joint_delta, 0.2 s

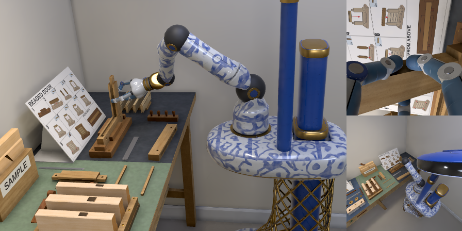R joints -14 47 -49 119 -33 -60 -106, 653 -183 154, 93 -5 -36, -29 51 -81, 31, tips 0 -11 145, 9 6 147, -42 24 147. Torso joints 562. Base. Camera 40 1560 908, 19 -88 -43, -98 -17 -8

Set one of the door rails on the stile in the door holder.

R503508504498506495498485t500503499i491503497m514491498
